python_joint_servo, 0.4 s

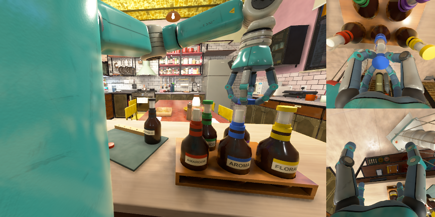R joints 81 87 -49 133 116 -99 -22, 306 -298 304, 0 0 -100, 0 100 0, 126, tips 0 -73 123, 72 0 123, 0 72 123, -72 0 123. L joints 88 58 -67 99 -80 96 73, 465 213 258, 0 -1 -100, 98 21 0, 30, tips 0 21 121, 21 0 121, 0 -23 121, -22 0 121. Torso joints 447. Base. Head 59 12. Camera 125 80 295, 51 84 -20, 86 -52 0
right.servo_j([1.406, 1.517, -0.852, 2.316, 2.031, -1.727, -0.375])
right.gripper.move(0.126)
right.move_thumb(0.000, -0.073, 0.123)
right.move_index(0.072, 0.000, 0.123)
right.move_middle(0.000, 0.072, 0.123)
right.move_ring(-0.072, 0.000, 0.123)
left.servo_j([1.543, 1.011, -1.168, 1.736, -1.389, 1.675, 1.278])
left.gripper.move(0.030)
left.move_thumb(0.000, 0.021, 0.121)
left.move_index(0.021, 0.000, 0.121)
left.move_middle(0.000, -0.023, 0.121)
left.move_ring(-0.022, 0.000, 0.121)
torso.move(0.447)
base.move(0.000, 0.000, 0.000)
head.move(1.028, 0.202)

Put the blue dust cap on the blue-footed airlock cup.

left.servo_j([1.523, 1.027, -1.174, 1.696, -1.406, 1.669, 1.215])
left.gripper.move(0.015)
left.move_thumb(0.000, -0.009, 0.101)
left.move_index(-0.018, 0.000, 0.090)
left.move_middle(0.000, 0.018, 0.089)
left.move_ring(0.018, 0.000, 0.089)
